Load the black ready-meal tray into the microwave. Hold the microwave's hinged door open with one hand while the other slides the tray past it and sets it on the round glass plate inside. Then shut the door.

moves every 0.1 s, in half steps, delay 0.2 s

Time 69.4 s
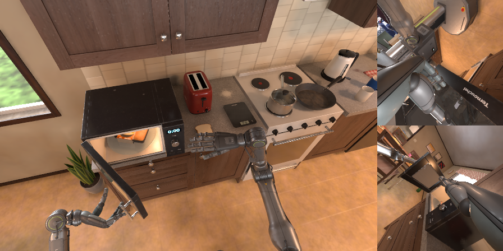C550 R524712383445581521417449478033t566624588i532671615m505678627r479673615l453644604e603759378 L419740328567508574435458563078t518534635i525439649m505438649r485438645l467395630e381765237

Rm500499500 Lt500502498i500498501l500502499
Rm500504495 Lt500499500
R500498500 Lt500496502
Lt500496503l500502499
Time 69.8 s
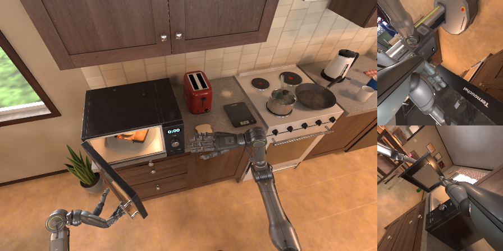C550 R525712383445581521417450478032t566624588i532671615m505677628r479673615l453644604e603759378 L419740328567508574435458563072t518530637i525440649m505440649r485439645l467399631e381765237

Rm500504495 Ll500506500
Rm500499500 Ll500506500
Ll500506500
Rm500499500 Ll500506500
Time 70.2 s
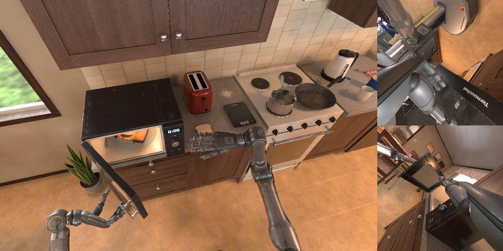C550 R524712383445581521417450478034t566624588i532671615m505680625r479673615l453644604e603759378 L419740328567508574435458563068t518525640i525439649m505440649r485439645l467403630e381765237

Rm500506492 Ll500506500
Lt500497501i500503499m500502499l500507500
Lt501485505i499510496m500505497l501509500
Lt500503497i500500501m500499500l501502500
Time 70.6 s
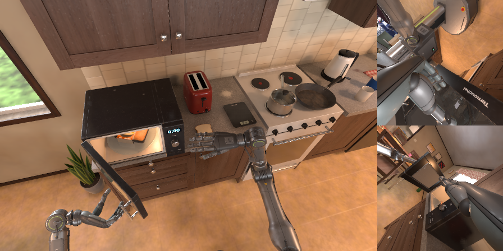C550 R524712384445581521417450478032t566624588i532671615m505676629r479673615l453644604e603759378 L419740328567508574435458563068t518525640i525439649m505440649r485439645l467410630e381765237

Lt500504498l500503500
Lm500497502l500504500
Lt500500501
Lt500501500l500505500
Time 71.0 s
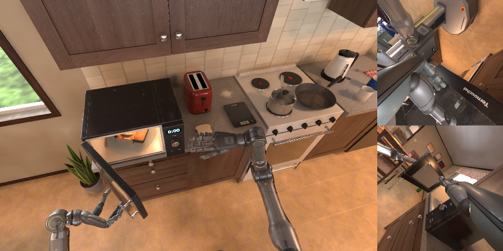C550 R524712383445581521417450478033t566624588i532671615m505679627r479673615l453644604e603759378 L419740328567508574435458563067t518525640i525440650m505440649r485439645l467416630e381765237

Lt500502499l500505500
Ll500505500
Ll500505500
Lt500501499l500505500
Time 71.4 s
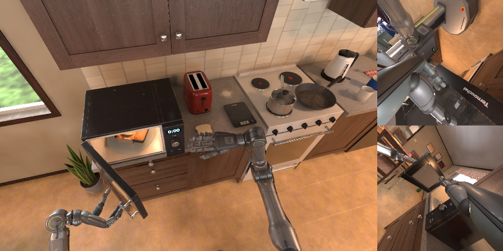C550 R524712383445581521417450478033t566624588i532671615m505679627r479673615l453644604e603759378 L419740328567508574435458563068t518526640i525440650m505439649r485439645l467422630e381765237

Lt500493503i499507497m500503498l500507500
Lt501479507i499514493m501507496l501509500
Lt500502498i500498500m500499500l501501500
Lt500506498i501492503l501501500
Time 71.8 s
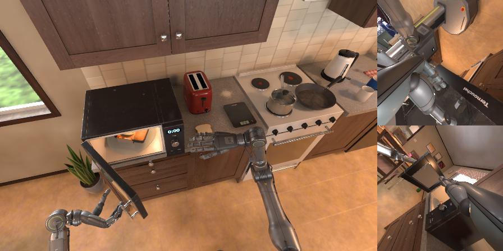C550 R524712383445581521417450478033t566624588i532671615m505679627r479673615l453644604e603759378 L419740328567508574435458563056t518519642i524448646m505443647r485439645l467431630e381765237

Ll500503500
Lt500501500
Lt500501499
Lt500502498
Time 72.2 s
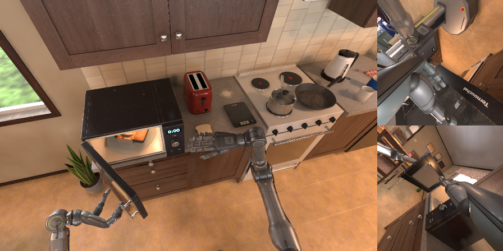C550 R524712383445581521417450478033t566624588i532671615m505679627r479673615l453644604e603759378 L419740328567508574435458563068t518525640i525440649m505439649r485439645l467434630e381765237

hold
Lt499500500
Lt500498501
Lt500498501
Lt500500501
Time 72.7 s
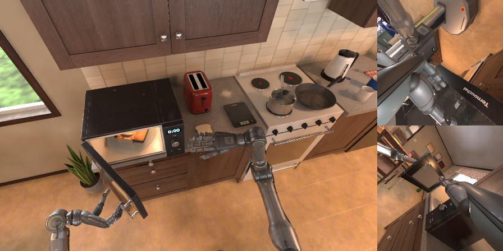C550 R524712383445581521417450478033t566624588i532671615m505679627r479673615l453644604e603759378 L419740328567508574435458563069t518526639i525440649m505439649r485439645l467436630e381765237

hold
Lt500501500
Lt500502499
Lt500502498
hold
Lt500500499
Lt500498501
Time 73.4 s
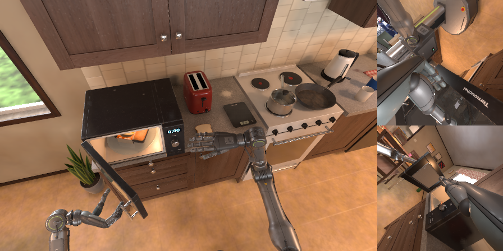C550 R524712383445581521417450478033t566624588i532671615m505679627r479673615l453644604e603759378 L419740328567508574435458563070t518527639i525440649m505439649r485439645l467436630e381765237

Lt500497502
hold
Lt500500501
Lt500502499
hold
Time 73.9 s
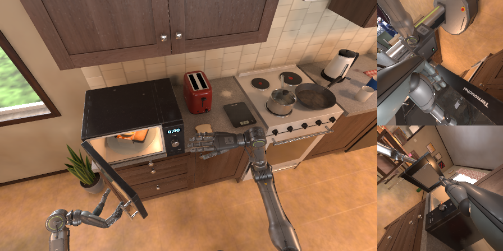C550 R524712383445581521417450478033t566624588i532671615m505679627r479673615l453644604e603759378 L419740328567508574435458563068t518525640i525440649m505439649r485439645l467436630e381765237

hold
Lt500502499
Lt500494502i499507497m500503498
Lt501480507i498514494m501507497
Lt501470509i498518491m501509495
Lt501474507i499512494
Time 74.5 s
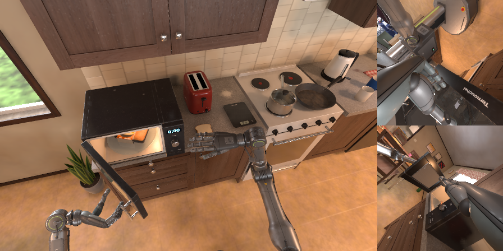C550 R524712383445581521417450478033t566624588i532671615m505679627r479673615l453644604e603759378 L419740328567508574435458563064t518524640i524444648m505441648r485439645l467436630e381765237

Lt501483503i500505497m500503498
Lt499512498i502482508m499491505
Lt499502500
Lt499496500
